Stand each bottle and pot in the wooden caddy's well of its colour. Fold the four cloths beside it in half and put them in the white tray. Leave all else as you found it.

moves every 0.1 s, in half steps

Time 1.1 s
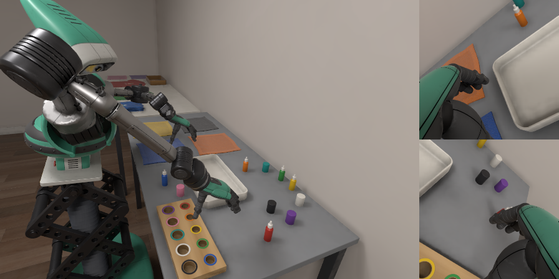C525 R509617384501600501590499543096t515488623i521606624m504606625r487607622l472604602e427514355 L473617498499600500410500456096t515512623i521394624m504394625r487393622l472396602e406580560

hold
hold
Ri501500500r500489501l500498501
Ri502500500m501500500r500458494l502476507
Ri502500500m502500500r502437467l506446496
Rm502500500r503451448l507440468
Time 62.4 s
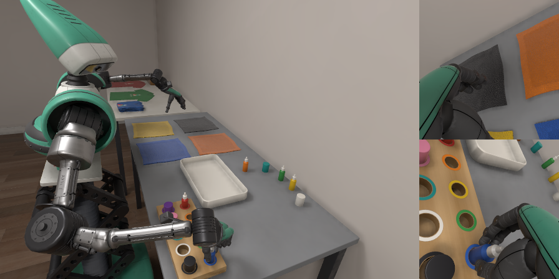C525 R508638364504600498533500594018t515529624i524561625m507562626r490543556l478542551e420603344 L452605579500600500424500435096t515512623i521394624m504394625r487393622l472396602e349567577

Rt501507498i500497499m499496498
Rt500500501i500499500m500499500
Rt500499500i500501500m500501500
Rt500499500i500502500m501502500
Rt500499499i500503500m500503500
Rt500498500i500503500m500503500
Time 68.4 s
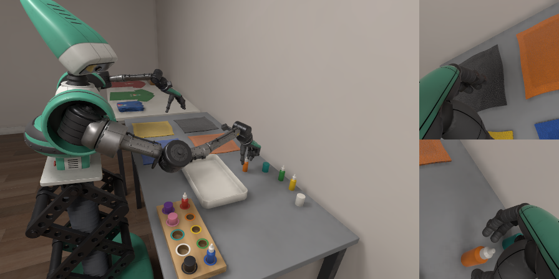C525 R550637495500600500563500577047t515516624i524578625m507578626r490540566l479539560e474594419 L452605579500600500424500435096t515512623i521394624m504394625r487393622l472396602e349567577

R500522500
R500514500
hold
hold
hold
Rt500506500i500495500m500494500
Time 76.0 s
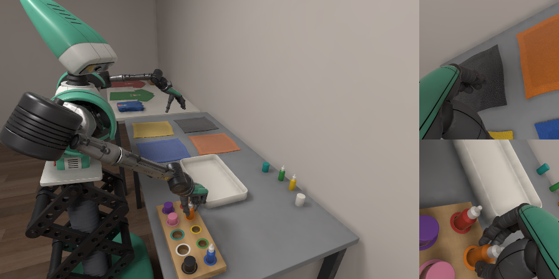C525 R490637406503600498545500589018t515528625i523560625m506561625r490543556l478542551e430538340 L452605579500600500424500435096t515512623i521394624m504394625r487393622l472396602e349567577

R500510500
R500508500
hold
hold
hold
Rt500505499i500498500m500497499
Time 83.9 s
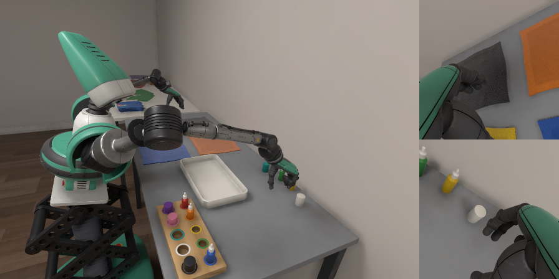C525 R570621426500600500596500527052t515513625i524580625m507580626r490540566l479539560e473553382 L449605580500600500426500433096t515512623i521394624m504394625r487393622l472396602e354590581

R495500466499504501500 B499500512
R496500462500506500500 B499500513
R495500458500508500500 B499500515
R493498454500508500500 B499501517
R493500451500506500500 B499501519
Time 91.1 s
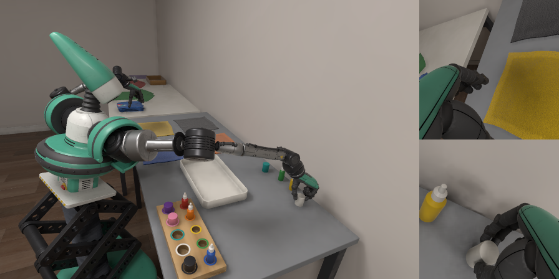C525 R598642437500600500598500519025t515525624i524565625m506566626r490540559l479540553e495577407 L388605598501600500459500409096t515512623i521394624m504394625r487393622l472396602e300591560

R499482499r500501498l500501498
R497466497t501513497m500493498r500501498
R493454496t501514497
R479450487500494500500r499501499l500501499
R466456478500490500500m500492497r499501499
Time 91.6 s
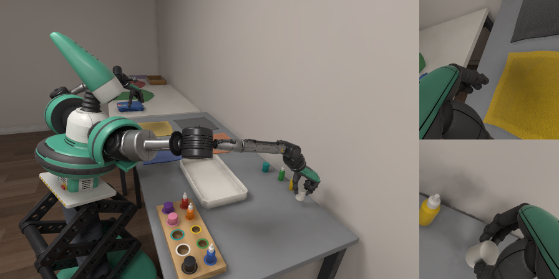C525 R596633436500600500598500520025t515526624i524565625m506566626r490541557l478541551e493574403 L388605598500600500459500409096t515512623i521394624m504394625r487393622l472396602e300591560

R457466473500488500500t501515496i498493498r500501499e468496437
R455476476499486501500r500501499e467496444
R452482476499484501500m500491497e468486452
R443480471500480503500e456464456
R433474458500478503500e443454452
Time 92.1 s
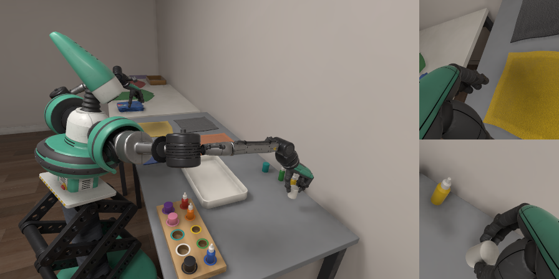C525 R584626429501600500594499534025t515526624i523565625m507566626r490543556l478542551e483570388 L388605598500600500459500409096t515512623i521394624m504394625r487393622l472396602e300590560

R422476449500476503500
R416484447500474503500
R415490448501470501500
R414492450500470503500
R414492450500470503500
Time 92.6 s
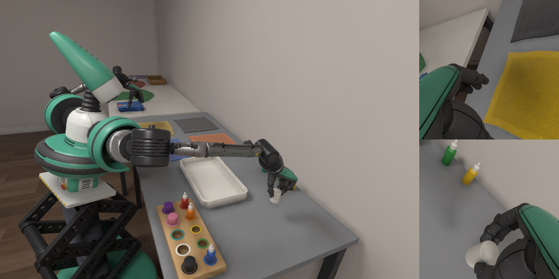C525 R562623416501600500583499555025t515526624i523565625m507566626r490543556l478542551e465563373 L388605598501600500459500409096t515512623i521394624m504394625r487393622l472396602e300590560

R414490450500470503500
R414490450500470503500
R413492447500470503500
R418492451500470503500
R427492456500474503500
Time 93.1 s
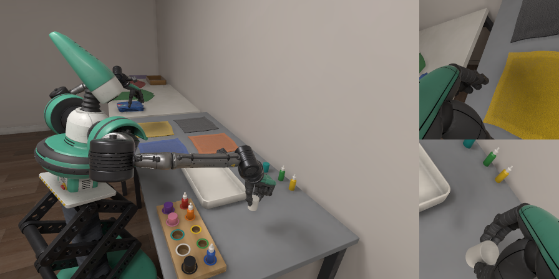C525 R540621402501600500565500576025t515526624i523565625m507566626r490543556l478542551e446566363 L388605598501600500459500409096t515512623i521394624m504394625r487393622l472396602e300590560

R443494465500480503500e457526483
R462494477501486501500e472526486
R479496487501492501500e485518492
Re497506497
hold
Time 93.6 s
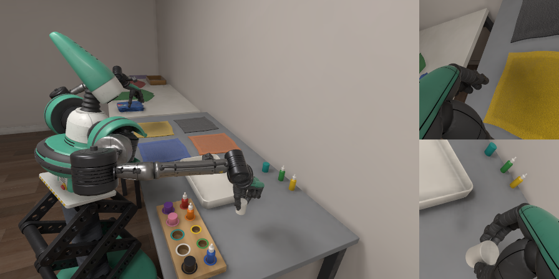C525 R531620397500600501556499583025t515526624i523565625m507566626r490543556l478542551e439571359 L388605598501600500459500409096t515512623i521394624m504394625r487393622l472396602e300590560

R500498500499500501500
hold
hold
R500500500
R502500504 B500500499
R503500508500498500500 B500500497
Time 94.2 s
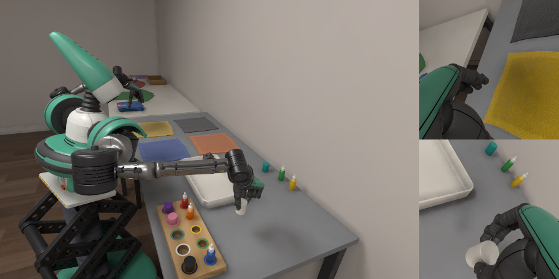C525 R531620397500600500556500583025t515526624i523565625m507566626r490543556l478542551e439571360 L388605598501600500458500409096t515512623i521394624m504394625r487393622l472396602e300590560

R503498511 B500500494
R505498515500496500500 B500500492
R507500519500496500500 B500500491
R508500524500496500500 B500500490
R509500526500496500500 B500500488
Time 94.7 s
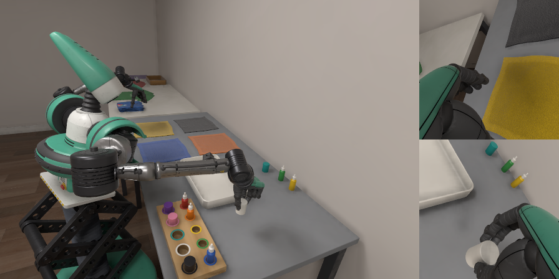C525 R531620397500600500556500583025t515526624i523565625m507566626r490543556l478542551e439571358 L393605597501600500455500410096t515512623i521394624m504394625r487393622l472396602e303590562

R510500531500494500500 B500500486
R512500535501494499500 B500500484
R512498538501494499500 B500500483
R512498540500492500500 B500500482
R515500543500492500500 B500500481
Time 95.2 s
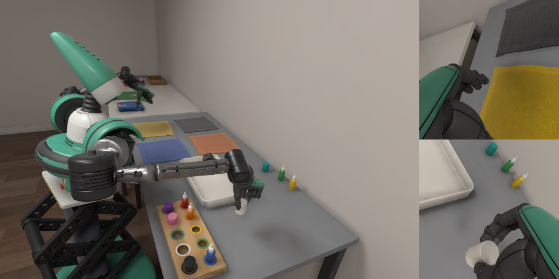C525 R531620397500600500556500583025t515526624i523565625m507566626r490543556l478542551e440572355 L402605595500600500450500413096t515512623i521394624m504394625r487393622l472396602e310590566

R515500546500492500500 B500500480
R514500547500492500500 B500500478
R515500549500492500500 B500500477
R517500550501490499500 B500500477
R517498553501490499500 B500500477
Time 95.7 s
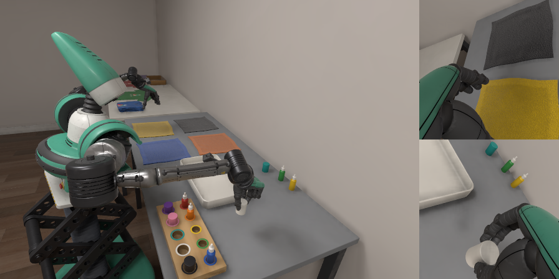C525 R532620397500600500556500583025t515526624i523565625m507566626r490543556l478542551e441573351 L412605593500600500444500417096t515512623i521394624m504394625r487393622l472396602e320590570

R517500553500490500500 B500500476
R517500553500490500500 B500500475
R517500556500490500500 B500500475
R517498556501490499500 B500500475
R517500556501490499500 B500500475
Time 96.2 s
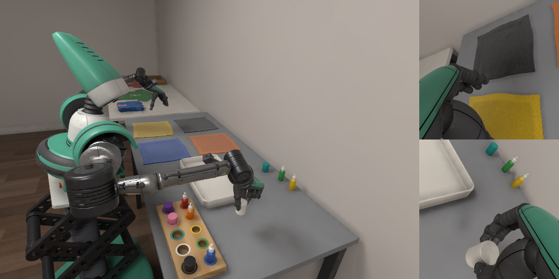C525 R531620397500600500556500583025t515526624i523565625m507566626r490543556l478542551e442575347 L427605588500600500436500423096t515512623i521394624m504394625r487393622l472396602e331590574

R517498553500492500500 B500500475
R517500553500492500500 B500500476
R517500550500490500500 B500500476
R517500550501490499500 B500500477
R515498549501492499500 B500500478
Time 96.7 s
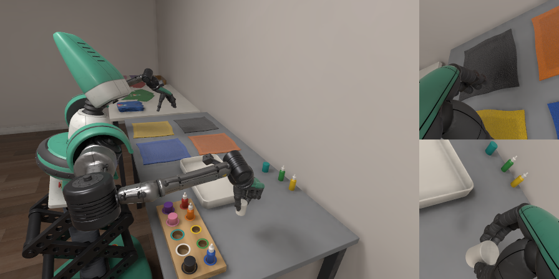C525 R531620397500600501556500583025t515526624i523565625m507566626r490543556l478542551e443579344 L439605583500600500429500429096t515512623i521394624m504394625r487393622l472396602e343590578

R515500549500492500500 B500500479
R514500545500492500500 B500500479
R514500542500492500500 B500500480
R512498540500492500500 B500500482
R512498538500494500500 B500500484
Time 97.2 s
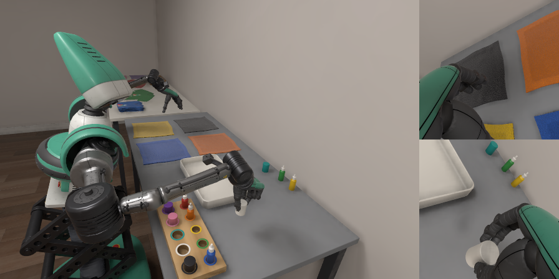C525 R531620396499600500556500583025t515526624i523565625m507566626r490543556l478542551e445585342 L448605577500600500424500435096t515512623i521394624m504394625r487393622l472396602e352590579

R510498533500494497500 B500500485
R509500529500494500500 B500500486
R509500526500496500500 B500500487
R508498524500496500500 B500500489
R507498519 B500500491
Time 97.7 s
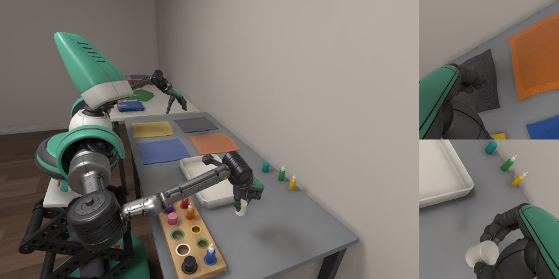C525 R531620396500600500556500583025t515526624i523565625m507566626r490543556l478542551e446590341 L454605574500600500421500438096t515512623i521394624m504394625r487393622l472396602e359590580

R505498515500498500500 B500500493
R503498511 B500500495
R500500508500498500500 B500500497
hold
hold
R500498500
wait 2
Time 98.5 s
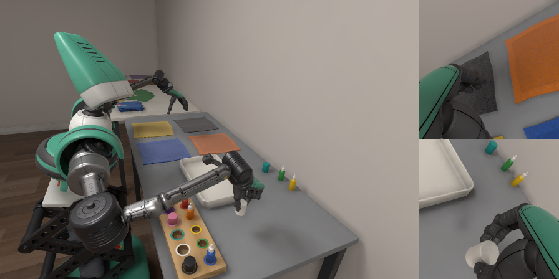C525 R531620396500600500557500582025t515526624i523565625m507566626r490543556l478542551e446591341 L456605573500600500421500439096t515512623i521394624m504394625r487393622l472396602e361590580

R488500495500498500500
R474500487
R449502476500494500500
R431504466500492500500
R420504461500492500500
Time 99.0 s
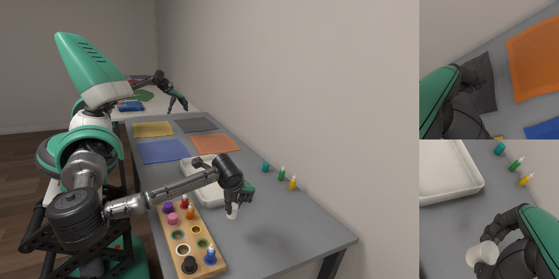C525 R522621391500600499553500585025t515526624i523565625m507566626r490543556l478542551e436584337 L456605573500600500421500439096t515512623i521394624m504394625r487393622l472396602e361590580

R417504461501490501500
R416506459501490501500
R417508458501490501500
R420512458501490501500
R424518456501490501500
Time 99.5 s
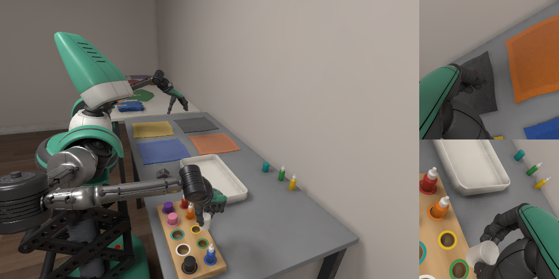C525 R501623380500600500546500589025t515526624i523565625m507566626r490543556l478542551e412573334 L456605573500600500421500439096t515512623i521394624m504394625r487393622l472396602e361590580

R433524458500490500500
R443528465500492500500
R462530477
R479530484500498503500
R491528492
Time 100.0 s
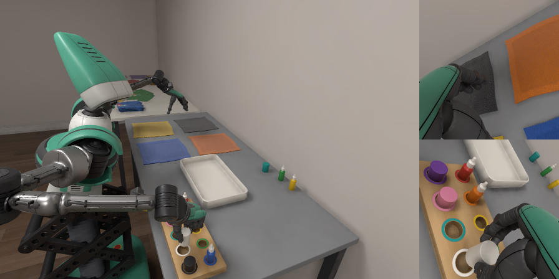C525 R488631372501600500541499591025t515526624i523565625m507566626r490543556l478542551e400573335 L456605573500600500421500439096t515512623i521394624m504394625r487393622l472396602e361590580

R496522496
R496516499
R499508499
R499504499
hold
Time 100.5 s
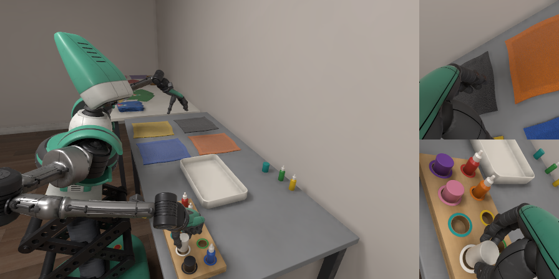C525 R487635371500600500541500591025t515526624i523565625m507566626r490543556l478542551e400573335 L456605573500600500421500439096t515512623i521394624m504394625r487393622l472396602e361590580

hold
R500498500
hold
R500502500500500497500
R500506500500500494500
R500506500
R500504500
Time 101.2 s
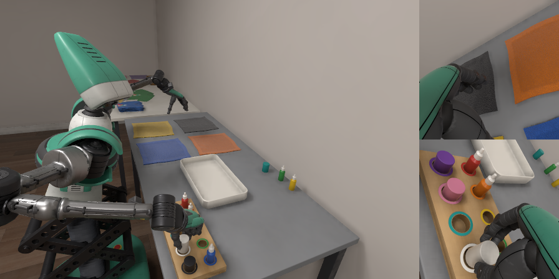C525 R487636371502600500541499591025t515526624i523565625m507566626r490543556l478542551e399573335 L456605573500600500421500439096t515512623i521394624m504394625r487393622l472396602e361590580

R499504501
R499508501
R500510500
R500512500
R500512500
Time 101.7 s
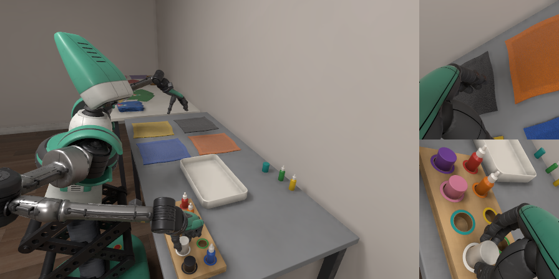C525 R487638372502600500541499591025t515526624i523565625m507566626r490543556l478542551e399574335 L456605573500600500421500439096t515512623i521394624m504394625r487393622l472396602e361590580

R499512499
R499510499
R500508500
hold
hold
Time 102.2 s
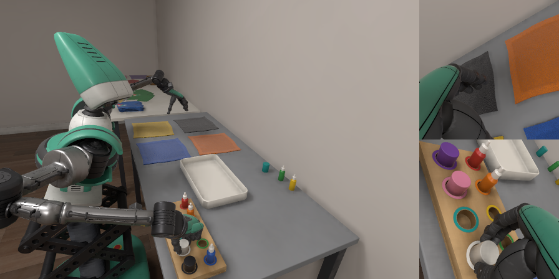C525 R487641371502600500541499591025t515526624i523565625m507566626r490543556l478542551e399574335 L456605573500600500421500439096t515512623i521394624m504394625r487393622l472396602e361590580

hold
Rt500507498i500497499m500495498
Rt500499500i500499500m500499500
Ri500501500m500501500
Rt500499500i500502500m500502500
Rt500499500i500503500m500503500
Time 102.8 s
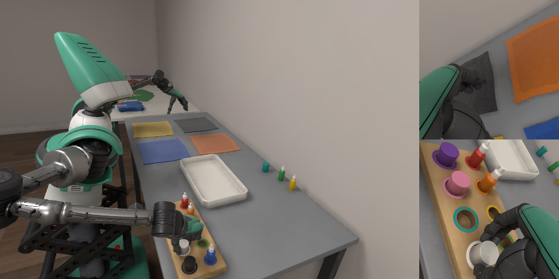C525 R487641371502600500541499591030t515523624i524567625m507568626r490543556l478542551e399574335 L456605573500600500421500439096t515512623i521394624m504394625r487393622l472396602e361590580

Rt500498500i500503500m500503500
Rt500493500i500508500m500509500r500500503l500499503
Rt500493500i500509500m500509499r500499503
Rr500498507l501498506
Rr500499504
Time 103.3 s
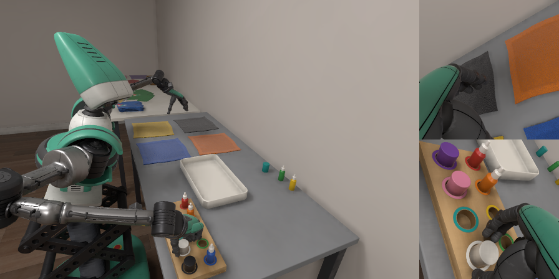C525 R487641371502600500541499591047t515516624i524577625m507578625r490541561l479540556e399574335 L456605573500600500421500439096t515512623i521394624m504394625r487393622l472396602e361590580

Rr500500504l500500503
Rr500500502l500500502
Rr500500502
Rr500500502
Rl501500501
Rr500499501
Rr500499501l500500501
R500496500
R500488500
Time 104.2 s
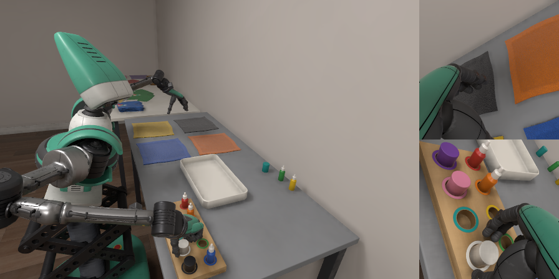C525 R487640371502600500541499591048t515515624i524578625m507578625r490540566l479539559e399574335 L456605573500600500421500439096t515512623i521394624m504394625r487393622l472396602e361590580

R500476500
R500460500
R501450501
R506448503
R519452509500506500500
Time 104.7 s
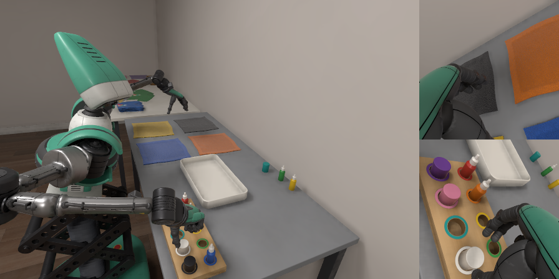C525 R488630372503600500541499591048t515515624i524578625m507578625r490540566l478539560e398573335 L456605573500600500421500439096t515512623i521394624m504394625r487393622l472396602e361590580

R538458518500518503500
R552464525500528503500t500498500i500502500m500502500
R564470530500532503500
R567478530500534503500i500502500
R565486529500534500500
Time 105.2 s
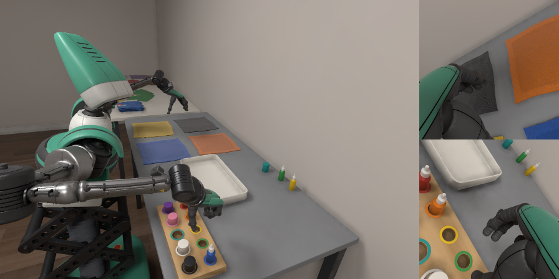C525 R501621379499600500561500579051t515514624i524579625m507580625r490540566l478539560e409570335 L456605573500600500421500439096t515512623i521394624m504394625r487393622l472396602e361590580

R559492524499536499500
R555496520499536499500
R552500520500536497500
R552500520500534497500
R551500518499534499500
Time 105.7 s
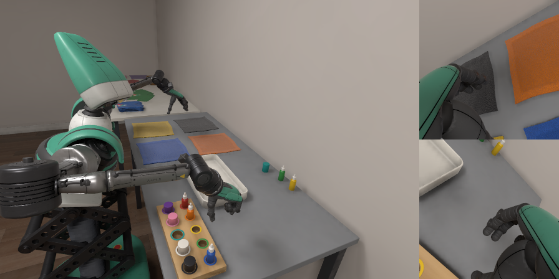C525 R516620385499600500583500555051t515514624i524580625m507580625r490540566l478539560e421567337 L456605573500600500421500439096t515512623i521394624m504394625r487393622l472396602e361590580

R551500518499534499500e545486513
R552500520500536497500
R552500520500536497500
R553500518499534499500
R553502518499534499500
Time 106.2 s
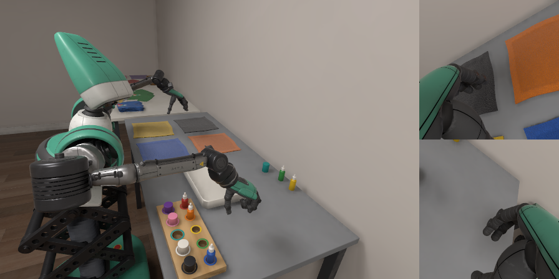C525 R530620390499600500596501527051t515514624i524580625m507580625r490540566l478539560e434567340 L456605573500600500421500439096t515512623i521394624m504394625r487393622l472396602e361590580

R549502517499534499500e553506518
R543500515499530499500
R533498511500524497500
R522498509500516497500
R512498505500508497500
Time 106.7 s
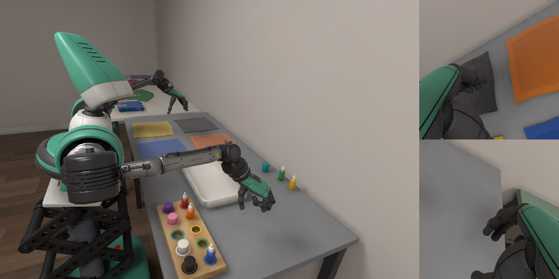C525 R540620394500600500600500502051t515514624i524580625m507580625r490540566l478539560e445565346 L456605573500600500421500439096t515512623i521394624m504394625r487393622l472396602e361590580

hold
hold
R500500500
hold
hold
B500500503
